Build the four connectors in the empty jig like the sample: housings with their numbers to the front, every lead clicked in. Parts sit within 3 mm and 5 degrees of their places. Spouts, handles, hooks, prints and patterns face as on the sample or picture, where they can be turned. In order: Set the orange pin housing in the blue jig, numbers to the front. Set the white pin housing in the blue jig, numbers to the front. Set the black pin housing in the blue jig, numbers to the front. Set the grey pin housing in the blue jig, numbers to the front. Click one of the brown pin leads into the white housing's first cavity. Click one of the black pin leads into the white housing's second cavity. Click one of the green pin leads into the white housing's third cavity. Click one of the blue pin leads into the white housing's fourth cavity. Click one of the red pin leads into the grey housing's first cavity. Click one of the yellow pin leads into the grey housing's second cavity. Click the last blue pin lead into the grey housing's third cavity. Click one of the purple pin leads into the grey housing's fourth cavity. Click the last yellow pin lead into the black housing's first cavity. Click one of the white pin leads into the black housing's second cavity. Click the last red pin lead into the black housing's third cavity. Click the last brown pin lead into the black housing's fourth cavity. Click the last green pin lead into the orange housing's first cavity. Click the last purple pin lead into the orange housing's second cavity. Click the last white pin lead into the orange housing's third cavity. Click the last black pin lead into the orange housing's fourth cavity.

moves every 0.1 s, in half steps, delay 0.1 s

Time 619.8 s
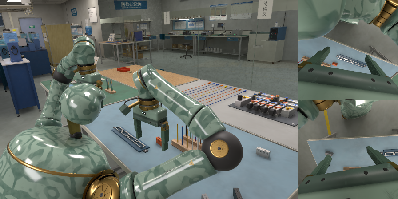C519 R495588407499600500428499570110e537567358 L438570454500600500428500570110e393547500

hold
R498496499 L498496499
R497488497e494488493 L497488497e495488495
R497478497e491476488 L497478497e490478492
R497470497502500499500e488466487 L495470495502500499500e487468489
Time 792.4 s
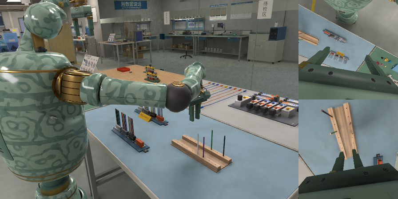C519 R547601475499600500418499442026e517550409 L420506525500600500424500565110e356480546

R587516470
R557530480
R526542491
R510534497
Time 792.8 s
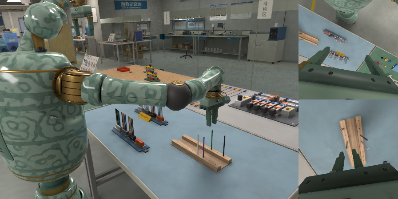C519 R562605469499600501418500442026e517550412 L420506525500600500424500565110e356480546

R502518501
hold
R498500501
hold
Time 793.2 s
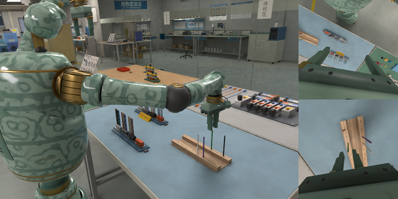C519 R564610469500600500418500442026e517552413 L420506525500600500424500565110e356480546

hold
hold
R500516500
R502532499
R502536499
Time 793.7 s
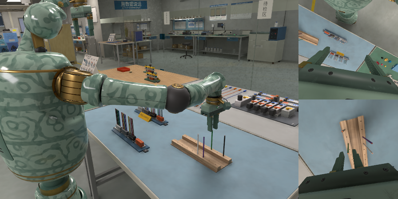C519 R564613469500600500418500442026e517553413 L420506525500600500424500565110e356480546

R500530500
R498518501
hold
hold
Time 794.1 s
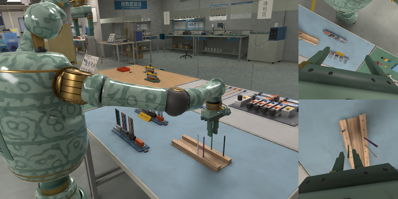C519 R564618469500600500418500442026e516556415 L420506525500600500424500565110e356480546

R499498498500500500474
hold
hold
hold
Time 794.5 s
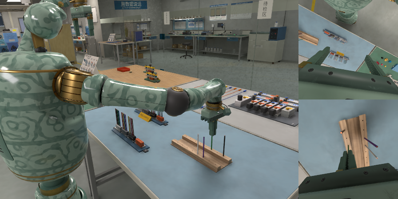C519 R564618469500600500418500442004e516556415 L420506525500600500424500565110e356480546

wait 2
R500480500
R496458501
R477442506
R456436512
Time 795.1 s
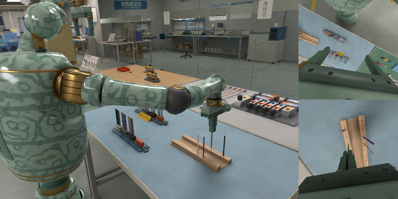C519 R563612469500600500418500442004e517554414 L420506525500600500424500565110e356480546

R429452520
R406476528
R396490528
R392492530
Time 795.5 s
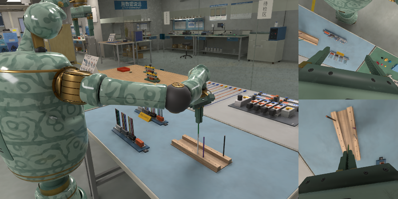C519 R547604474501600500418501442004e517550408 L420506525500600500424500565110e356480546

R394492531
R392494531
R392494531501500502500
R394492531
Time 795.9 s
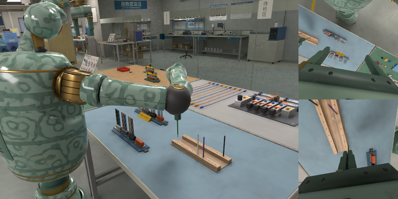C519 R526602480501600500418500442004e516552408 L420506525500600500424500565110e356480546

R392492530
R392492531
R392494531501500502500
R394494531
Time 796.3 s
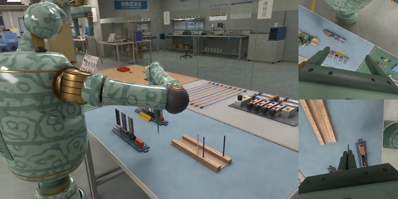C519 R500600488501600500418500442004e517554416 L420506525500600500424500565110e356480546

R396498528
R404506526
R432528518
R463544510
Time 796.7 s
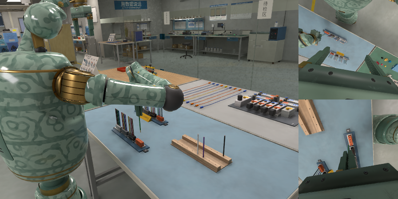C519 R479601494501600499418500442004e514558431 L420506525500600500424500565110e356480546

R486536504502500501500
R498518501
R500506500
hold
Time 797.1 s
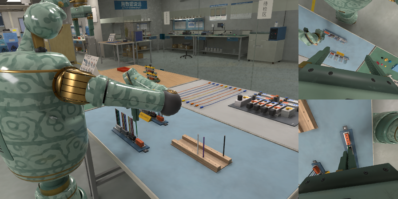C519 R476608495500600500418500442004e513563433 L420506525500600500424500565110e356480546

hold
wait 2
R499506498
R499512498
R499512498
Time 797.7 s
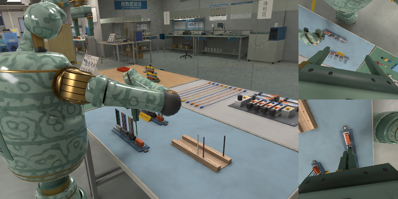C519 R476609495500600500418500442004e512564433 L420506525500600500424500565110e356480546

R499510498
R499512498
R499516498
R499518498
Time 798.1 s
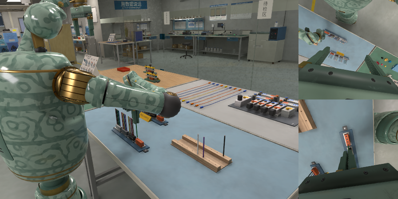C519 R476612495500600500418500442004e512565432 L420506525500600500424500565110e356480546

R500518500
R500514500
R500510500
R499512498
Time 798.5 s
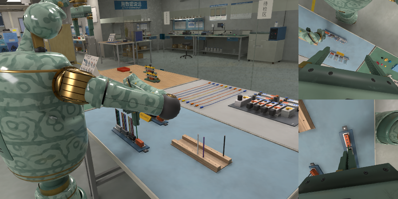C519 R476614495500600500418500442004e512567431 L420506525500600500424500565110e356480546

hold
hold
R500506500
R500500500498500501522
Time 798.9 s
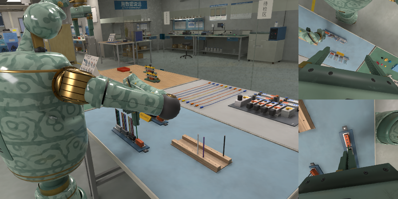C519 R476614495501600500418501442004e512567431 L420506525500600500424500565110e356480546

hold
hold
hold
hold
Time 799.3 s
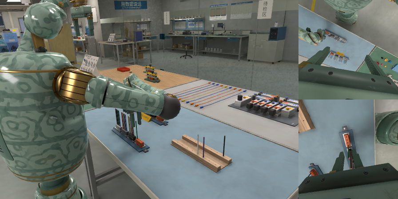C519 R476614495500600500418500442026e512567432 L420506525500600500424500565110e356480546

hold
R499480498
R501460498
R516442491
R536436480
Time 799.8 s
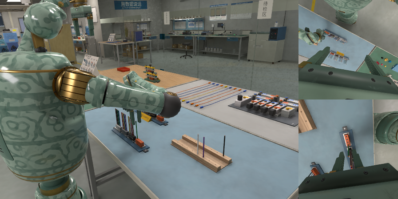C519 R476610495500600500418500442026e512564432 L420506525500600500424500565110e356480546

R561458467
R580484457
R589496453
R589500453
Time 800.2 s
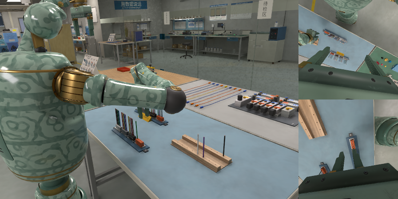C519 R489601488500600500418500442026e516557421 L420506525500600500424500565110e356480546

R586502452
R588502451
R589500453
R589500453
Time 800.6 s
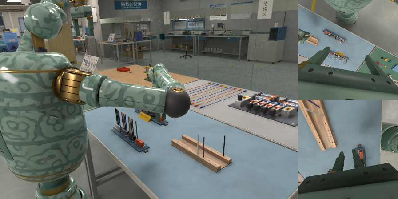C519 R507601478499600500418500442026e516553405 L420506525500600500424500565110e356480546

R589500453
R589500453
R591500452498500499500
R589502453
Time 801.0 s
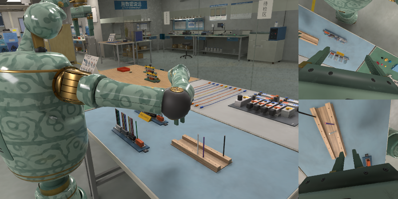C519 R529601467499600501418500442026e514550395 L420506525500600500424500565110e356480546

R585510454
R576518459
R550530472
R523540487
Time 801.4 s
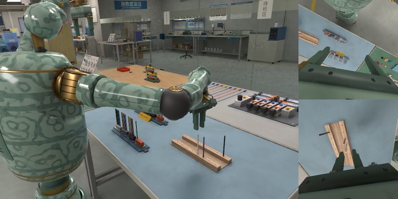C519 R548603457499600500418499442026e513549392 L420506525500600500424500565110e356480546

R508532498
R500516500
R498506501
hold
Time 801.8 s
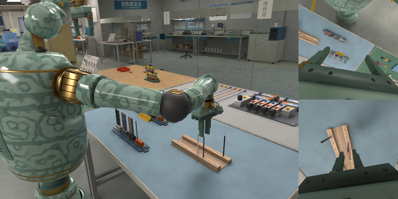C519 R551610455500600500418500442026e513551393 L420506525500600500424500565110e356480546

hold
hold
hold
R502516499
R502532499
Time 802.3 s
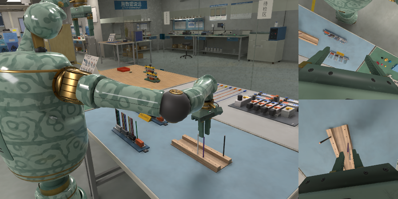C519 R551611455500600500418500442026e513551393 L420506525500600500424500565110e356480546

R502536499
R500530500
R498516501
hold
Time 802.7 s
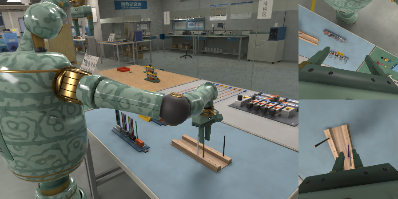C519 R552618455500600500418500442026e513554394 L420506525500600500424500565110e356480546

hold
R499498498500500500474
hold
hold
R500500500
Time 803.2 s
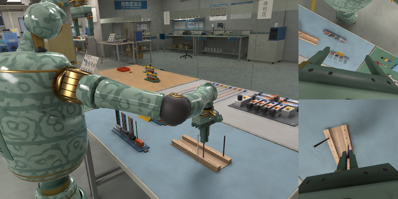C519 R552618455500600500418500442004e513554394 L420506525500600500424500565110e356480546

hold
hold
R500482500
R500460500
R500438500
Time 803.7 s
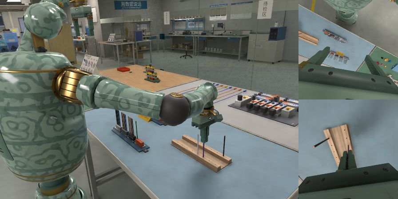C519 R552617455500600500418500442004e513553394 L420506525500600500424500565110e356480546

R500420500
R498408501
R496402501
R482404509
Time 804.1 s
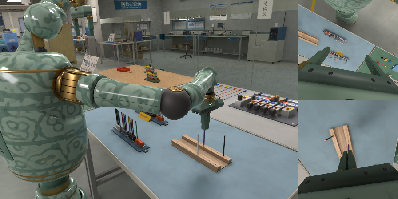C519 R552600455500600500418500442004e514548393 L420506525500600500424500565110e356480546

R462416519
R436446532
R418478541500500500500
R413504545
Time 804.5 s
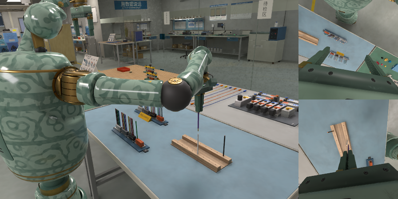C519 R546583458500600500418500442004e514543394 L420506525500600500424500565110e356480546

R409520546
R409526546e505516528
R409528546e507516531
R409528546
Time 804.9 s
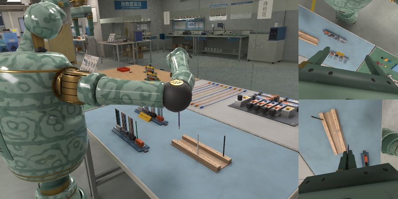C519 R524585469501600500419500442004e515545398 L420506525500600500424500565110e356479546

R409526546502500501500
R409526546
R410526543
R411524545
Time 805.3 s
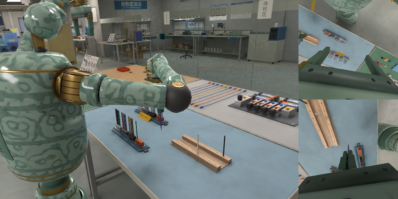C519 R507590478501600500418501442004e517550409 L420506525500600500424500565110e356480546

R413526545
R416534542
R427540535
R450546522
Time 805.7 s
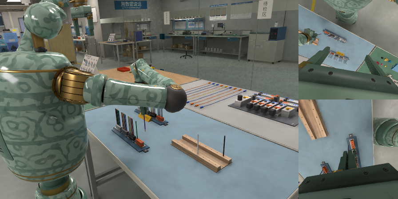C519 R485598489501600499418500442004e515557425 L420506525500600500424500565110e356479546

R476546511
R492532502
R500518500
hold
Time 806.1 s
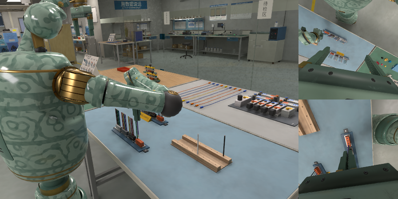C519 R478607492500600500418500442004e513564430 L420506525500600500424500565110e356480546

hold
hold
hold
hold
R498506499
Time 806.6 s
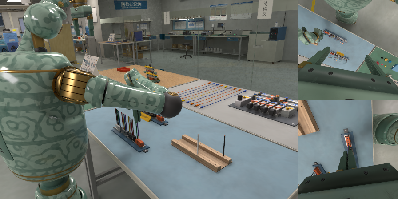C519 R478608492500600500418500442004e513564429 L420506525500600500424500565110e356480546

R498512499
R498512499
R500512500
R500514500
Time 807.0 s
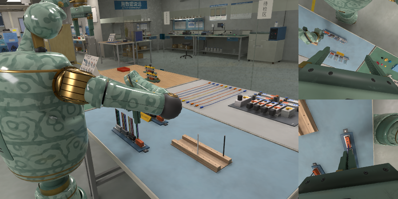C519 R478611492500600500418500442004e513565429 L420506525500600500424500565110e356480546

R499514498
R499516498
R500518500
R498516501
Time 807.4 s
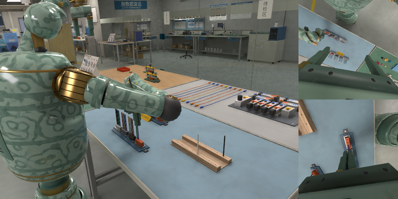C519 R478614492501600500418500442004e512567428 L420506525500600500424500565110e356480546

hold
R499512498501500502500
hold
hold
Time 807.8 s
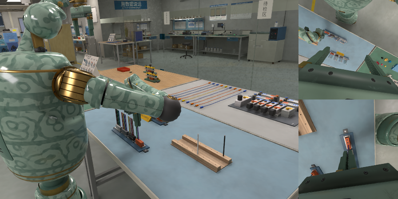C519 R478614492501600500418500442004e512567428 L420506525500600500424500565110e356480546

hold
R500506500
R500500500500500500522
hold
hold
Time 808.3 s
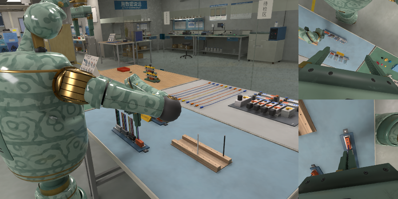C519 R478614492500600500418500442004e512567428 L420506525500600500424500565110e356480546

hold
hold
hold
hold
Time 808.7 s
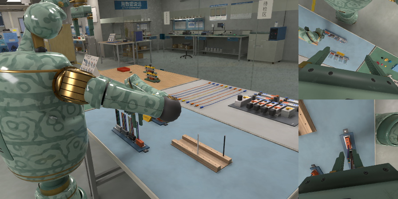C519 R478614492501600500418500442026e512568428 L420506525500600500424500565110e356480546

R499480498
R501458498
R518442491
R539438483
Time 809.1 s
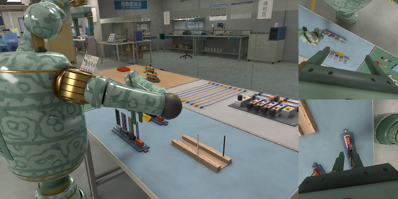C519 R479608492500600500418501442026e513565429 L420506525500600500424500565110e356480546

R563460472
R585484460
R592496456
R594500458
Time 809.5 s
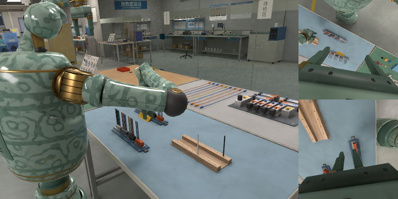C519 R494601485500600501418500442026e516558418 L420506525500600500424500565110e356480546

R593502460
R592502458498500499500
R592500456
R594500458
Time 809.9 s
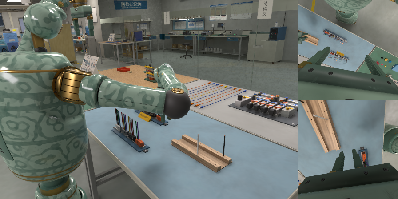C519 R515601476500600500418500442026e516554404 L420506525500600500424500565110e356480546

R592500458
R592502458
R589508461
R583516463
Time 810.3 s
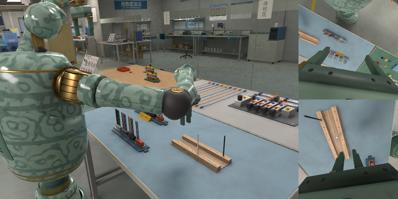C519 R536602466499600500418500442026e515551397 L420506525500600500424500565110e356480546

R555532475
R526542489
R508532498
R500516500
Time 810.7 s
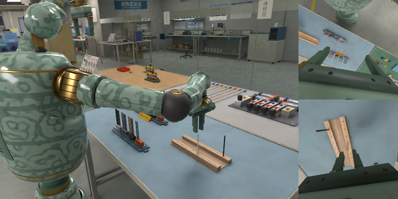C519 R546609461499600500418500442026e514552396 L420506525500600500424500565110e356480546

R498506501
hold
hold
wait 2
R500516500
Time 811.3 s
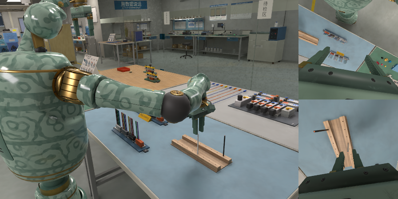C519 R546610462500600500418500442026e514553396 L420506525500600500424500565110e356480546

R502532499
R502536499
R502530499
R500516500
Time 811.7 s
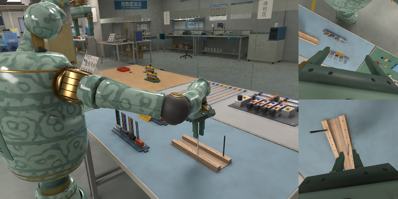C519 R547616462500600500418500442026e514555397 L420506525500600500424500565110e356480546

R498504501
hold
hold
R499498498500500500474
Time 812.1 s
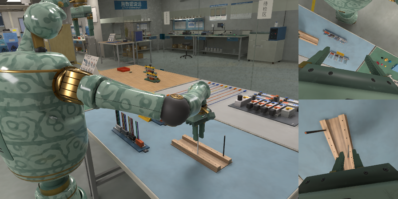C519 R547618462500600500418500442026e514556397 L420506525500600500424500565110e356480546

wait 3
R500500500
hold
hold
R500482500
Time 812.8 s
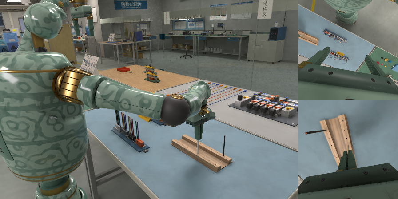C519 R547618462500600500418500442004e514556397 L420506525500600500424500565110e356480546

R496462501
R483444507
R466436513
R440450525
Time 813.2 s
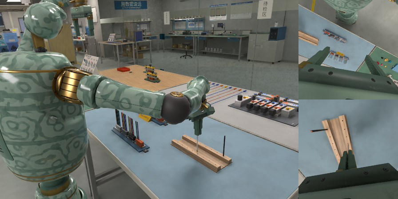C519 R546613462500600500418500442004e514553396 L420506525500600500424500565110e356480546

R418474535
R409486537
R405490538
R403490539
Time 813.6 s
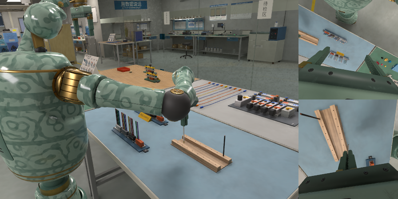C519 R532604468501600500418501442004e514552398 L420506525500600500424500565110e356480546

R403492539
R405492540
R405490540
R407490538
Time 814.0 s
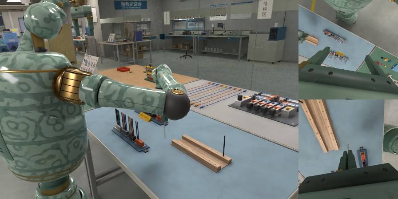C519 R508601478501600500418500442004e516555406 L420506525500600500424500565110e356480546

R407492538502500501500e500510562
R409500537
R418510533
R446528521
